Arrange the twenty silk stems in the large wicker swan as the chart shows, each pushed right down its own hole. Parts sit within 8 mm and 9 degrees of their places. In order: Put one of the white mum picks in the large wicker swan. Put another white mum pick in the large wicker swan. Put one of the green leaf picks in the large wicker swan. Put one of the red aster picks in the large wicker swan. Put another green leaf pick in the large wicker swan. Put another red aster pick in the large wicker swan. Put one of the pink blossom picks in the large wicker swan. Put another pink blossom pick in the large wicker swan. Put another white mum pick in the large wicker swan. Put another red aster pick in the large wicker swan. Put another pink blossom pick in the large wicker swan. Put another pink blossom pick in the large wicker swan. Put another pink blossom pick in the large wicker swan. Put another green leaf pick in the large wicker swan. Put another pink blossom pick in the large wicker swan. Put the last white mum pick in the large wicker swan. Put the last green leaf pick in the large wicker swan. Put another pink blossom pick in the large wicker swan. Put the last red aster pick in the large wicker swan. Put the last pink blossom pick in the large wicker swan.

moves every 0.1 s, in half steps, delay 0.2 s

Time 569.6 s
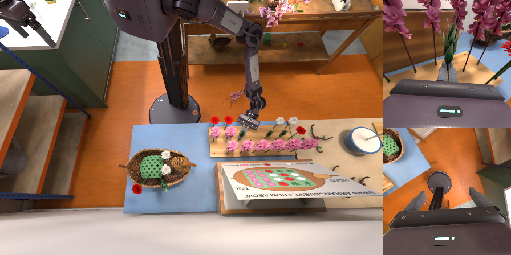C567 R370609375499600500408499539110e350539449 L563726324453531418414503551003e563637414

L499486502
hold
hold
hold
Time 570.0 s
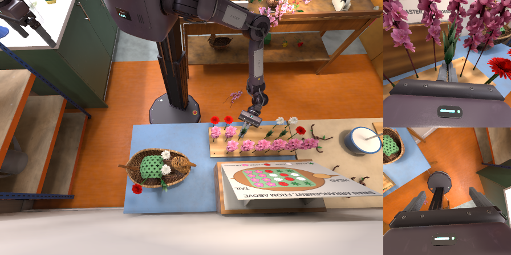C567 R370609376499600500408499539110e350539449 L562719324452531418414502551003e566630415

hold
L500482513490496503500
L503464522481492506500
L502450532473490510500
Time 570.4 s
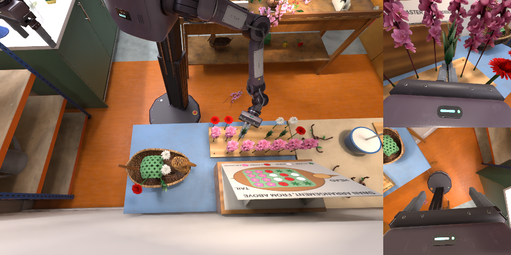C567 R370609375499600500408499539110e350539449 L563719324452531418414503551003e566631415

L496442535470486513500
L491440537469482515500
L483438536469482515500
L470440536471480517500
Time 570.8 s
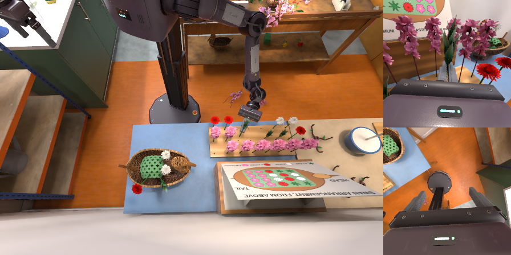C567 R370609375499600500408499539110e350539449 L563709330458513410410505543003e564633425

L458442534474478519500
L443446531480474521500
L428448526485474520500
L414456517493476521500
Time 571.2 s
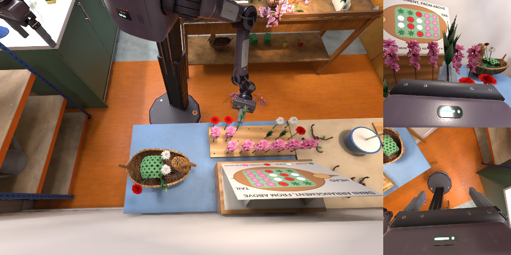C567 R370609375499600500408499539110e350539449 L557697337472490405404500528003e557636439

L404464507502480520500e488494523
L400474495509486518500e497494509
L400480484513490517500e497502501
L398486477518494515500e500508494
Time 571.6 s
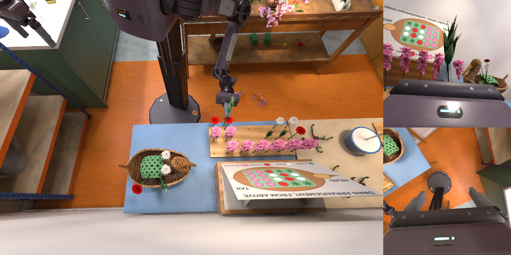C567 R370609375499600500408499539110e351539449 L539687340493482402401486510003e553635448

L398490471523498512500
L400492463525502513500
L401492457527504514500
L402492453528506512500
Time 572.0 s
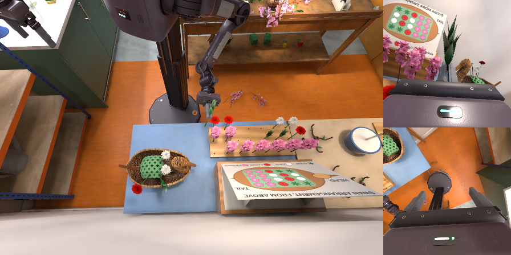C567 R370609375499600500408499539110e350539449 L517684335500495400403475501003e552637447

L405492450528508510500
L409490445528510510500
L413488440529512508500e479554438
L417488435528512505500e471558424
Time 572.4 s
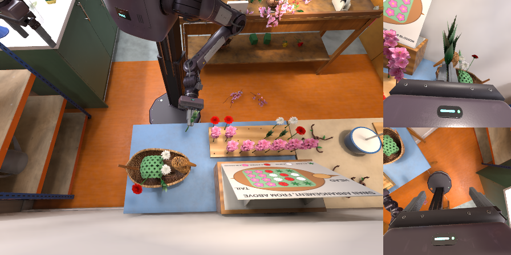C567 R370609375499600500408499539110e350539449 L495683324496515401406466498003e549646441

L422492431527508501500e457560417
L428496426528504497500e438562409
L433498424530502491500e423560397
L441504425529498485500e413550385
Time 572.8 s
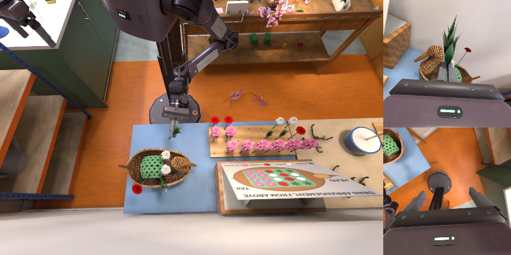C567 R370609375499600500408499539110e350539449 L477681309488535407407463498003e541659425

L452508426528492480500e412530370
L458514431527488478500e420504358
L465518437525486477500
L473520442523484476500
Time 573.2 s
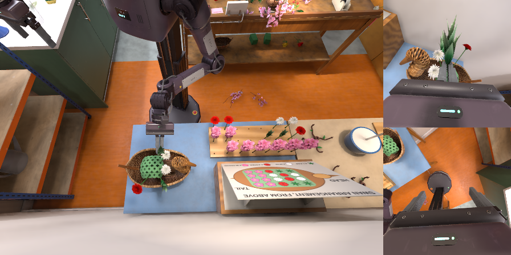C567 R370609375499600500408499539110e350539449 L464682292495555417404474488003e524669401

L477522445523482476500
L480522449522480478500
L482520456519482481500
L486516468513486486500
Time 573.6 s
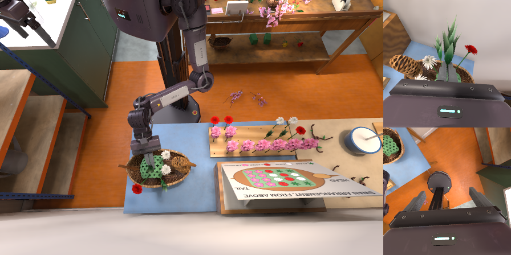C567 R370609375499600500408499539110e350539450 L457687278516569429404496474003e509663372

L492512480510490491500
L497504490506494496500
hold
L503498503
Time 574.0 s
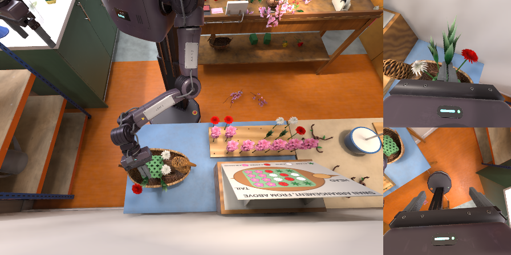C567 R369610375499600500408499539110e350539450 L453692270532573440408510463003e495655361

hold
hold
hold
L502498501
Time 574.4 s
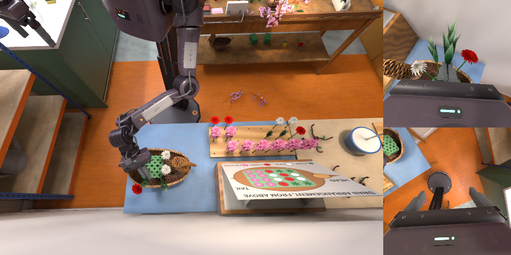C567 R370609376499600500408499539110e350539450 L453692269533574441408511462003e494655360

L504498501
hold
hold
hold
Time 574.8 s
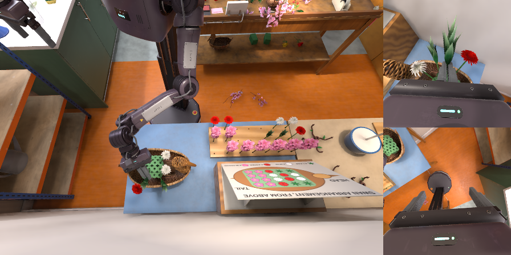C567 R370609375500600500408499539110e350539450 L453692269533574441408511462003e494655360

L509510486
L515524474498502499500
L516532478
L513528486
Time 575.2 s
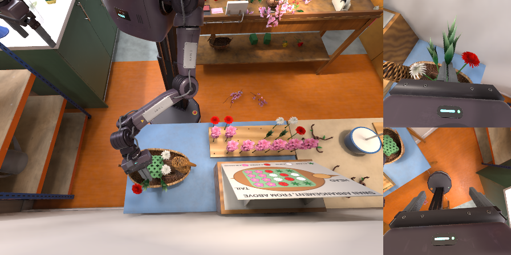C567 R370609376499600500408499539110e350539450 L455694267533574441408511462003e493655361

L508522496
L502518505
L500524513
L500530519
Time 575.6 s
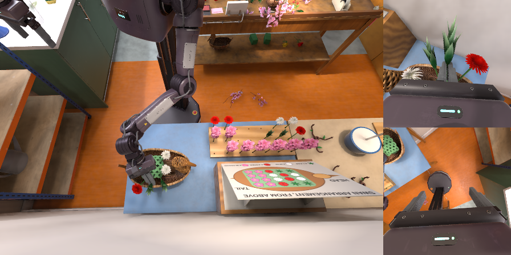C567 R370609375499600500408499539110e350539450 L457700264533573441408511463003e491657364

L498530523
L497532520
L498516512
hold
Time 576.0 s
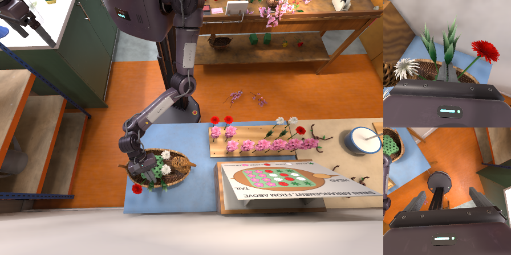C567 R370609376499600500408499539110e350539450 L456707268533573440408511463003e491660367

hold
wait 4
L504496501
hold
hold
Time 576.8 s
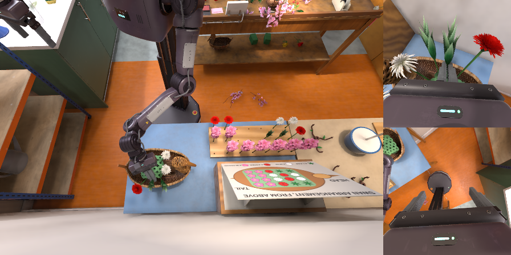C567 R370609375499600500408499539110e350539450 L456708268533573440408511463003e491660368

hold
L501498503500500500515
L501498503500500500512
hold
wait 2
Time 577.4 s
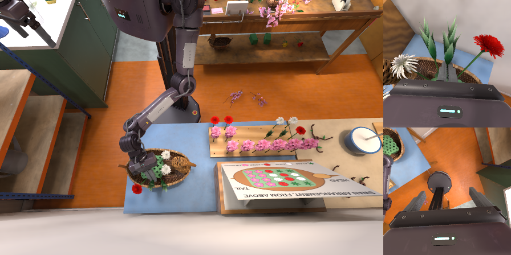C567 R370609375499600500408499539110e350539450 L456708268533573441408511463003e491660368

L501498503
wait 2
L493476519
L482456538499500502500
L478452552497506509500
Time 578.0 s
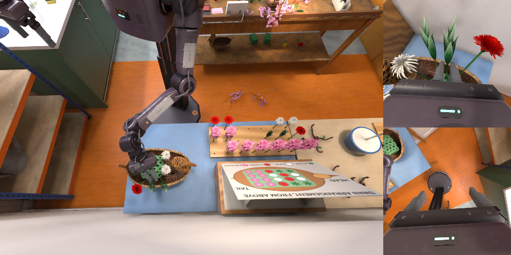C567 R370609375500600500408499539110e350539450 L456708269533574441408511463015e491660368

L478458562494512517509
L484470564491516525500
L491482563488518528500
L502486562486518529500
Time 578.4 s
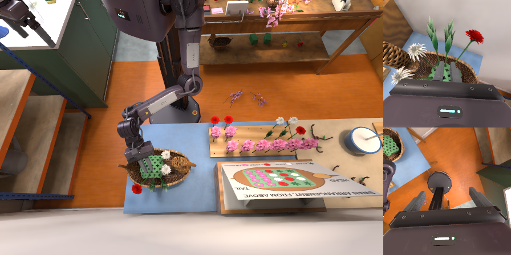C567 R370609375500600500408500539110e350539450 L451698280522574436405501469015e498662369

L509486565484516528500e552538620
L528484571481510525500e561522623
L547484578478504522500e571504624
L564490579480496516500
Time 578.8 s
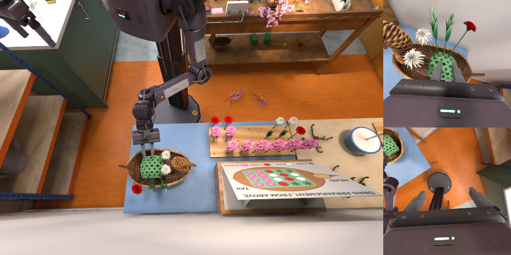C567 R370609376500600500408500539110e350539450 L451695294498569427404478482024e510671391

L574500574484486509500
L582512569489478502500
L586524564491476497500
L590536559496474492500
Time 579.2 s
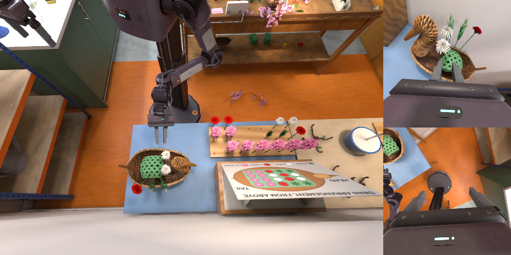C567 R370609376499600500408499539110e350539449 L466694310496558419408466480024e525669415

L590542557501474490500
L589544554503476486500
L591546555505478485500
L590546557508482484500e522478529
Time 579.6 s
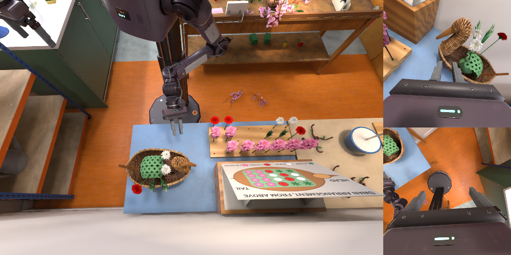C567 R370609375500600500408499539110e350539449 L485701323514556419411471464024e532664427

L590542557510484484500
L590536559510486484500
L589530560508488484500
L583518560505492485500
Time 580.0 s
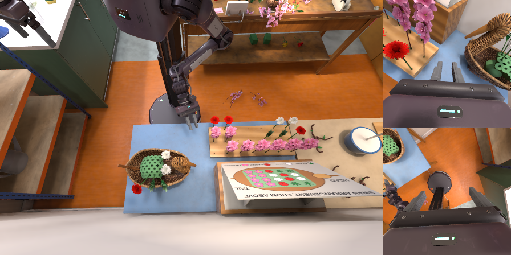C567 R370609375500600500408499539110e350539449 L504711335531558425414483452024e537659435

L575508558505494487500e535458521
L558500546503494491500
L539498533502496494500
L521498518
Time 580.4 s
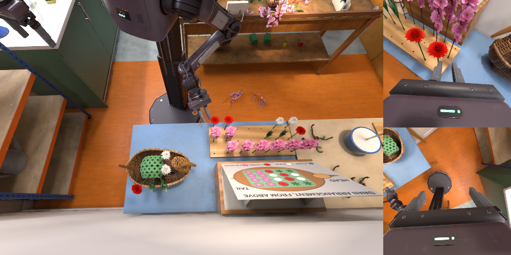C567 R370609376499600500408499539110e350539449 L522715347541557429416495446024e545650441

hold
hold
hold
hold
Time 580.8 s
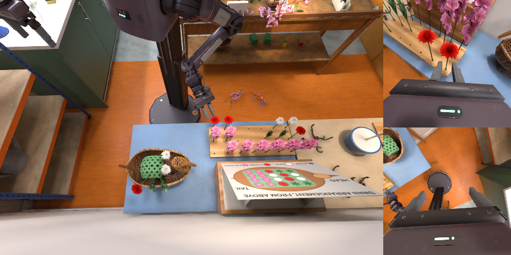C567 R370609375499600500408499539110e350539449 L526714350543557430416496445024e547646443

hold
L499500504
hold
L499500502
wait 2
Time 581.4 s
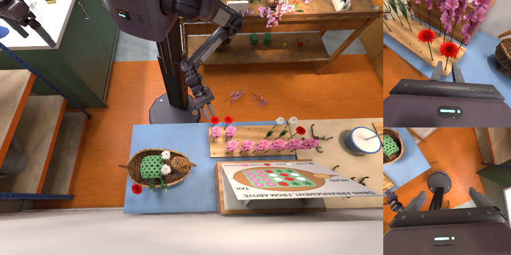C567 R370609375499600500408499539110e350539449 L525715350543557430416497445024e547646443

L510516482501500498500
L521530463
L525532460
L521526469
L512514485
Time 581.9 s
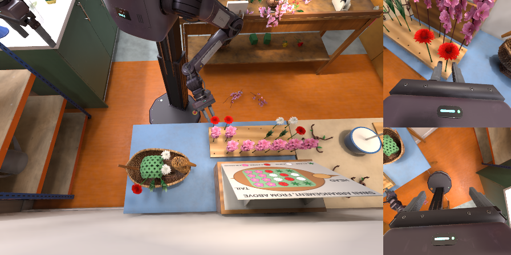C567 R370609376499600500408499539110e350539449 L527718346544557430416497445024e547648441

hold
hold
L499498502500500500476
L499498502
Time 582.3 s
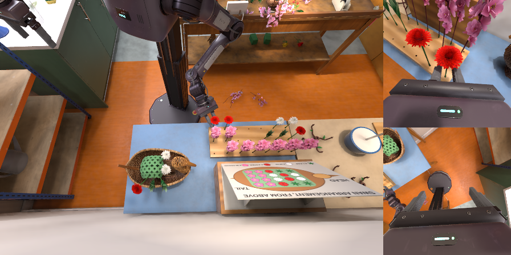C567 R370609375499600500408499539110e350539449 L530722342544557431416497445024e547649438

hold
hold
hold
hold
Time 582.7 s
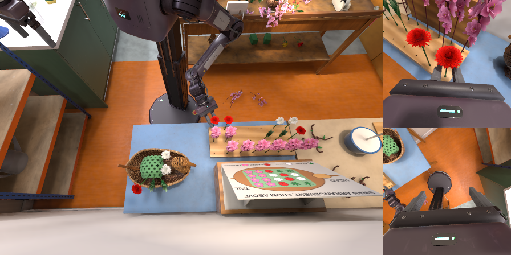C567 R370609375499600500408499539110e350539449 L530722342544557431416498445020e547649438

L499496502
L499484502
L499468502
L499454502e515484499
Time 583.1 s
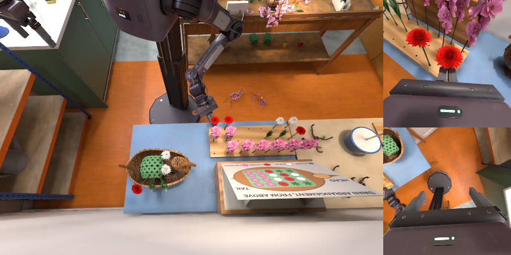C567 R370609375499600500408499539110e350539449 L530721342544557431416498445002e547649438

L499448502
L499464502
hold
hold
